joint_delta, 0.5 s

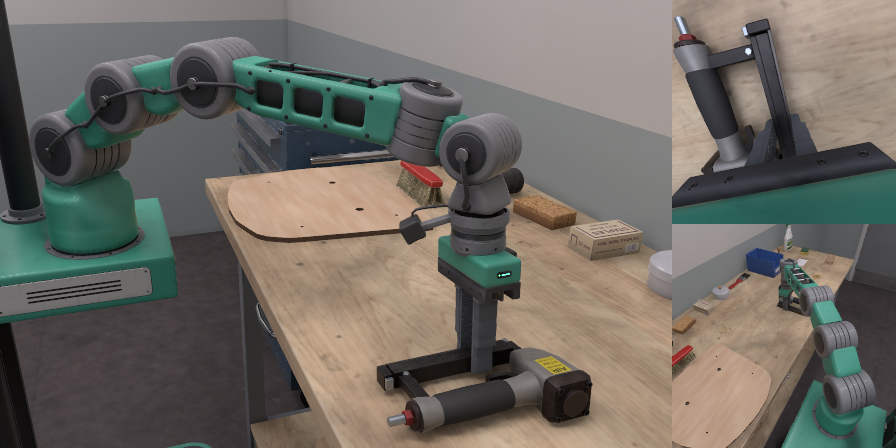R joints 47 54 9 40 11 72 -57, 501 -509 919, 1 -10 -100, 0 100 -10, 24. Torso joints 506. Camera 112 -1081 1370, 31 87 -38, 94 -33 1

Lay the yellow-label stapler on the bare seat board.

R484415507557534514482477
